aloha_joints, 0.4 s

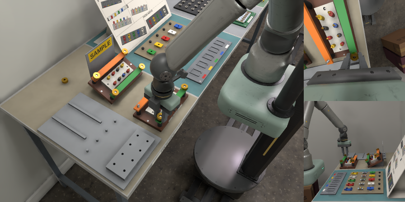R joints -85 32 -29 117 25 38 139, 262 393 69, 0 0 -100, -99 17 0, 24. Torso joints 500. Base. Camera 18 841 755, 34 -54 -77, -84 -55 2
[-1.479, 0.553, -0.513, 2.036, 0.436, 0.659, 2.420, 0.21, 0.500, 0.000, 0.000, 0.000]

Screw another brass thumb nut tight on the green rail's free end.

[-1.411, 0.532, -0.430, 2.035, 0.359, 0.648, 2.156, 0.35, 0.500, 0.000, 0.000, 0.000]
